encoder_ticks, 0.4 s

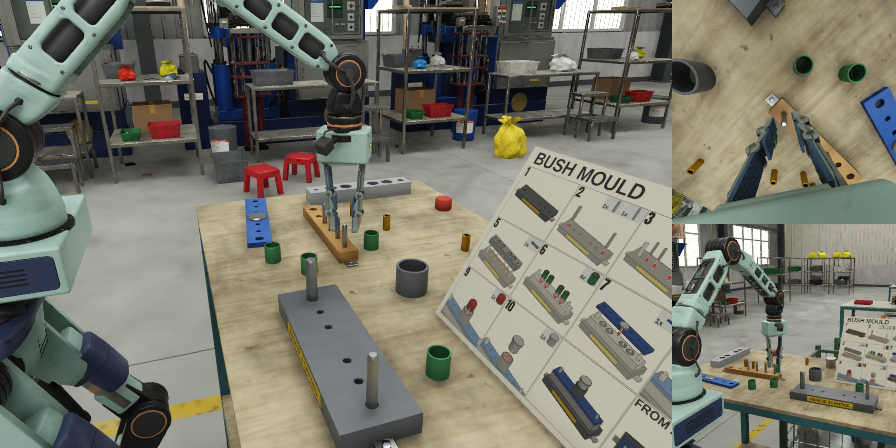R joints -2 38 -7 88 5 54 -67, 581 -28 81, 0 0 -100, -87 50 0, 30. Torso joints 353. Base. Camera 289 -852 431, 29 88 -38, 95 -32 -1
2030,2483,1974,3050,2106,2662,1289,30,353,0,0,2048

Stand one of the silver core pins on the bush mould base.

2032,2492,1976,3057,2107,2645,1288,30,353,0,0,2048
